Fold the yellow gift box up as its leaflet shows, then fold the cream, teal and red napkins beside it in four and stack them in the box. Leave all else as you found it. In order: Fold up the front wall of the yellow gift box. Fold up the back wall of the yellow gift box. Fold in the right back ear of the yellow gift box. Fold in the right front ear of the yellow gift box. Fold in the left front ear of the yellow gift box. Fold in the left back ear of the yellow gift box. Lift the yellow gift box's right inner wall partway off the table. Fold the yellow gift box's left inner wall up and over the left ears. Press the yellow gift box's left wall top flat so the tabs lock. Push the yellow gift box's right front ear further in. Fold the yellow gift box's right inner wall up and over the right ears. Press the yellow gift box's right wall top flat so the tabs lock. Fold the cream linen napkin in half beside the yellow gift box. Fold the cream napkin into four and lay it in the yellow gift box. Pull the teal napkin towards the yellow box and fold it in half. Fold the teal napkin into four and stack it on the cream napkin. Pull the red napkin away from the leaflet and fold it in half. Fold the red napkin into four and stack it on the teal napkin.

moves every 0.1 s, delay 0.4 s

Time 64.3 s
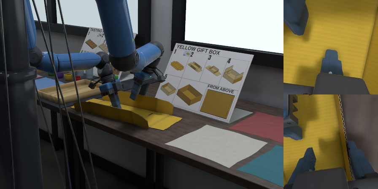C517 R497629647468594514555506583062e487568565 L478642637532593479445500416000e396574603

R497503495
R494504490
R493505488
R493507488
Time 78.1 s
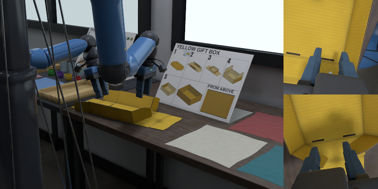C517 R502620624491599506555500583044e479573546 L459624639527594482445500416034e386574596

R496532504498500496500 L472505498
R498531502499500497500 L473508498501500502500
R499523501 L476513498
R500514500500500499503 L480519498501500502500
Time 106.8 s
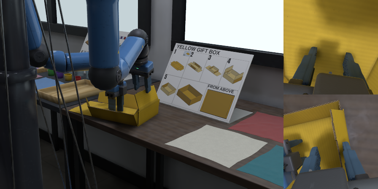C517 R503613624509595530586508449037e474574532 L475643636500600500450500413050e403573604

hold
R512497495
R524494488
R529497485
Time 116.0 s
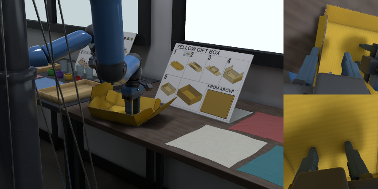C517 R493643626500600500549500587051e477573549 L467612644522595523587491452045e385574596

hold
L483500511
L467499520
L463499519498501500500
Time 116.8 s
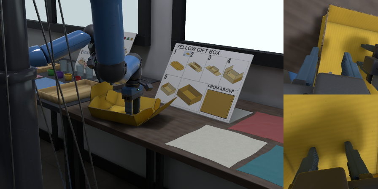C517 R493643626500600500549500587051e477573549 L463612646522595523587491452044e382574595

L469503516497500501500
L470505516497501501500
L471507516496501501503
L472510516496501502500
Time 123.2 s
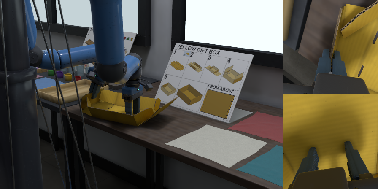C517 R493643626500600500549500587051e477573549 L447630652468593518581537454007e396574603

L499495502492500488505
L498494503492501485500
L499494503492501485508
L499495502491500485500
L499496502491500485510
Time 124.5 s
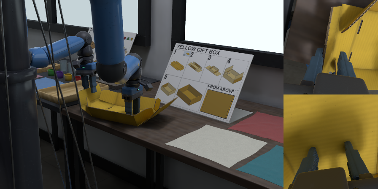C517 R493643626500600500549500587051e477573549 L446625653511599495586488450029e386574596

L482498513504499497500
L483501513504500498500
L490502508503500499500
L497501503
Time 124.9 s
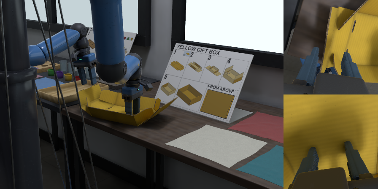C517 R493643626500600500549500587051e477573549 L444615654517598502586486450043e384574593

hold
hold
L493510506497500495500
L487521509494500490500
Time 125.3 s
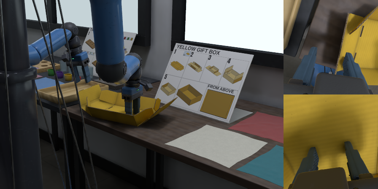C517 R493643626500600500549500587051e477573549 L437614658521598508586486450050e382574589

L494528505493500488500
L505529499493500488500
L514517493494500490500
L520502490495500492500
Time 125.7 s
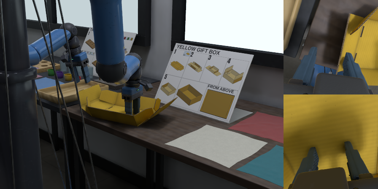C517 R493643626500600500549500587051e477573549 L436616659524597507585483450050e382574588

L521494489495500492500
L521492490495499491500
L521494489495500490500
L522496489494500490500
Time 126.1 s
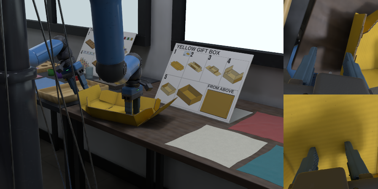C517 R493643626500600500549500587051e477573549 L436626659540591497580463453050e383574587

L522498488494500491500
L522500489496500492500
L520503489497500494500
L517504491497500496500
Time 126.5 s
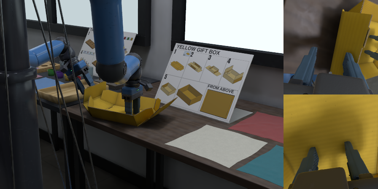C517 R493643626500600500549500587051e477573549 L445623653552585490574449457050e383574586

L510503495
hold
hold
hold
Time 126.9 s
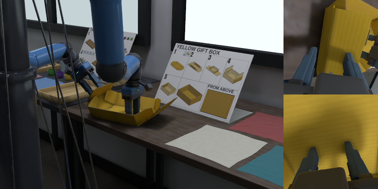C517 R493643626500600500549500587051e477573549 L454623649561578485568438461050e382574586

L505503498
L509504496
L511503495501500502500
L511502495503500505500
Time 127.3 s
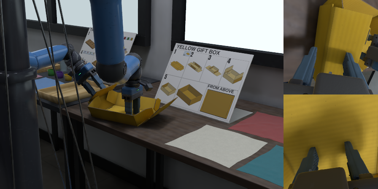C517 R493643626500600500549500587051e477573549 L457624647563576483567436462050e382574587

L509503496505500508500
L506505498505501509500
L503507499506501510500
L502507500506500512500
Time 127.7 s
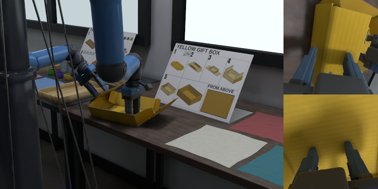C517 R493643626500600500549500587051e477573549 L461624645562577485568438461050e381574587

L502508500507500513500
L502508500507500512500
L501507501504500508500
hold
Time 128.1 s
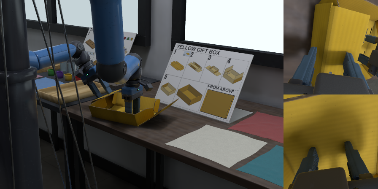C517 R493643626500600500549500587051e477573549 L463625643552585490574449456051e380574589

hold
L496507503
L494507504
L492507505
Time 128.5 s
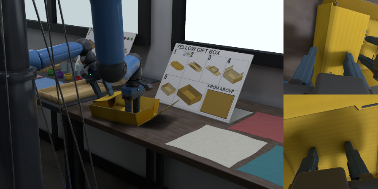C517 R493643626500600500549500587051e477573549 L464626643540592498581464453051e381574592

L492507505
L492508505
L492508505
hold
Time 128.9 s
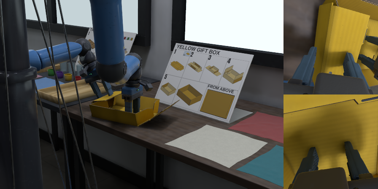C517 R493643626500600500549500587051e477573549 L463626643540591497580463453051e381574591

hold
hold
L497509503
L496510503
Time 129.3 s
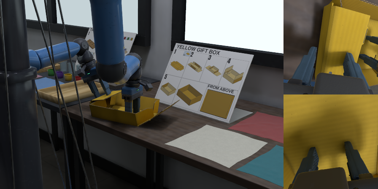C517 R493643626500600500549500587051e477573549 L461626645541591497580463453051e380574590

L496511503
L496512503
L495513504
L495514504
hold
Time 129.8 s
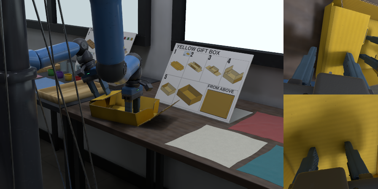C517 R493643626500600500549500587051e477573549 L460626645541591497580463453052e380574590

hold
hold
L499514501
L502514500
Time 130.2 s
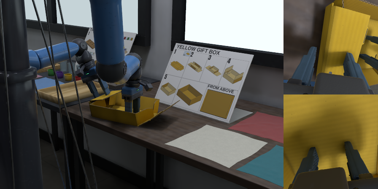C517 R493643626500600500549500587051e477573550 L460626645542591497580462453052e380574590

L503514499
L503513499
L504512499
L503511499
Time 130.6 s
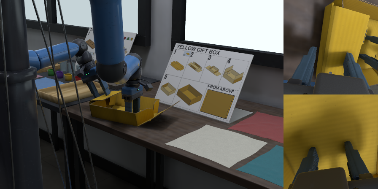C517 R493643626500600500549500587051e477573549 L461627645542591497580462453052e380574590

L501509500
hold
L498507502501500503500
hold
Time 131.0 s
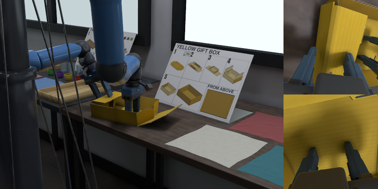C517 R493643626500600500549500587051e477573549 L463628643541591497580462453051e381574591

L498508502
L496509503
L494510504
L491511506
L489511507
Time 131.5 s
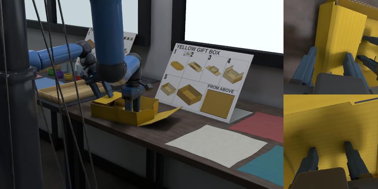C517 R493643626500600500549500587051e477573549 L464628643540592497580463453051e381574592

L489512507
L490512507
L492512505
L495512504
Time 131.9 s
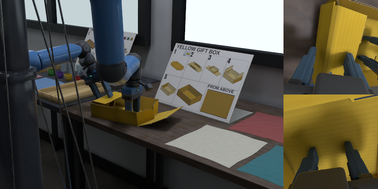C517 R493643626500600500549500587051e477573549 L463628643541591497580462453052e381574591

hold
hold
L498512502
L500513501
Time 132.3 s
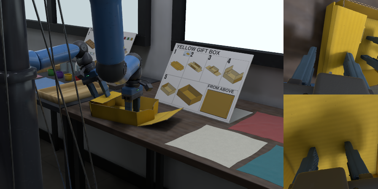C517 R493643626500600500549500587051e477573549 L460628645541591497580462453052e380574590

L502514500
L502513500
L502513500
L501512500
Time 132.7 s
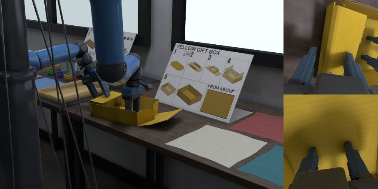C517 R493643626500600500549500587051e477573549 L460629645541591497580462453052e380574590

L500511501
hold
hold
L495509504
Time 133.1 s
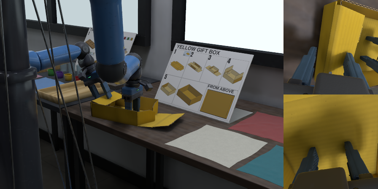C517 R493643626500600500549500587051e477573549 L462630644541591497580462453052e381574591

L493510505
L492511506
L491512506
L490513507
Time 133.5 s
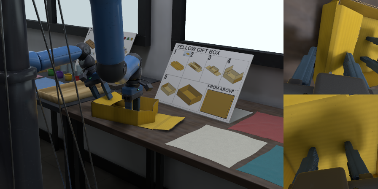C517 R493643626500600500549500587051e477573549 L463631643541591497580463453052e381574591

L489514507502499504506
R500508498 L489514507
hold
L490514506502500506500
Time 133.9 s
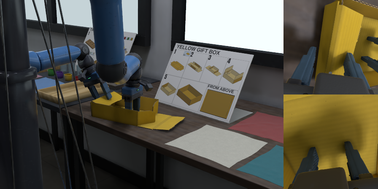C517 R493643626500600500549500587051e477573549 L462631644541591496580462453054e381574591

hold
L491514506
hold
hold
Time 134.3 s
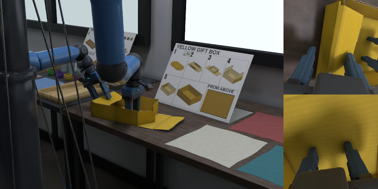C517 R493643626500600500549500587050e477573549 L461631644543590496579460454054e380574590

L492512505
L494510504
L496508503
L497507503
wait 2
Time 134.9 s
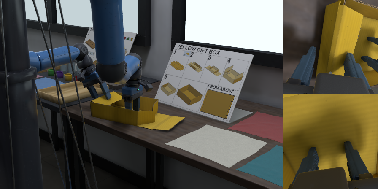C517 R493643626500600500550500587050e477573549 L461631644542590496579461454053e381574590

L499508502
L501509501
L502509500
L504510499501500502510
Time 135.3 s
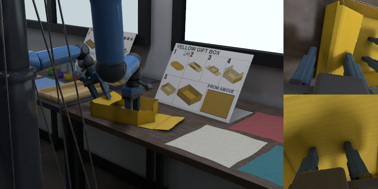C517 R493643626500600500550500587050e477573549 L461631644540591497580463453052e381574591

hold
L501509500
hold
L500507501501499502496
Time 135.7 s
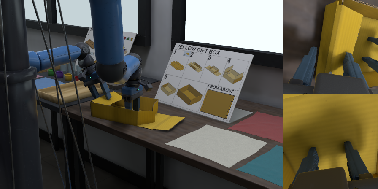C517 R493643626500600500550500587050e477573549 L462631644540592497580464453050e381574591

L500503501501499501493
L500502501
hold
hold
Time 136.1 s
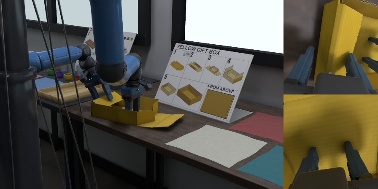C517 R493643626500600500550500587050e477573549 L463632643539592497581464453060e381574591

hold
L501503501501501505494
L501505500502501509500
L500507501503501510493
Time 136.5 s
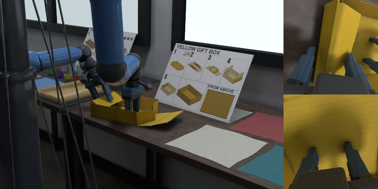C517 R493643626500600500550500587050e477573549 L463633643539592498581465453052e381574591

L499508502503500511500
L498508502503500513493
L497508502503501513500
L496509503502501512493
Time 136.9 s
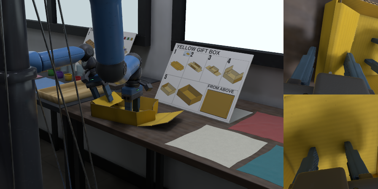C517 R493643626500600500550500587050e477573549 L463633643535594499582469452054e382574593

L496510503502500511500
L494510504503500509493
L493510504503500507500
hold
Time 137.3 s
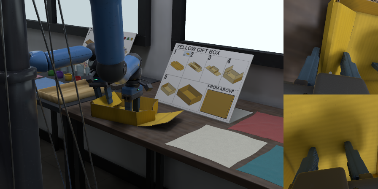C517 R493643626500600500550500587051e477573549 L463634643520598503586484451041e387574597

L494509504502500504500
L494509504502500503493
L495508503501500503500
hold
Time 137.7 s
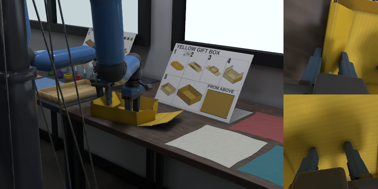C517 R493643626500600500550500587051e477573549 L463635643508599506586496450033e390574599

hold
L496507503501501503493
hold
hold
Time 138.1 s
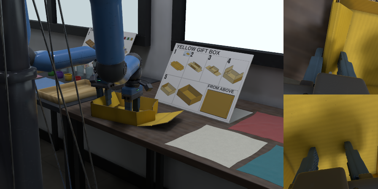C517 R493643626500600500550500587051e477573549 L463635644507600507587497451030e390574599

hold
L497505502501501502493
hold
hold
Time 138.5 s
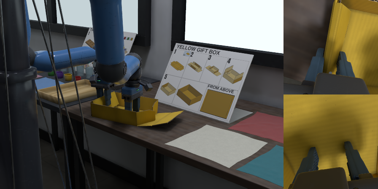C517 R493643626500600500550500587051e477573549 L462636644507600507587498450026e390574599

L498504501500500502493
hold
hold
L499503501
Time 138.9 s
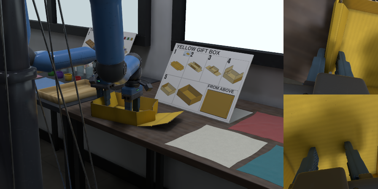C517 R493643626500600500550500587051e477573549 L462636644506600507587498450023e390574599

hold
hold
hold
hold
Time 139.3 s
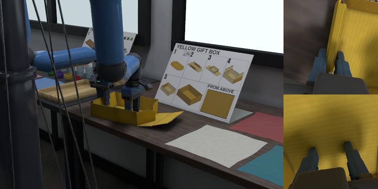C517 R493643626500600500549500587051e477573549 L462636644506600507587498451019e390574599

hold
hold
hold
hold
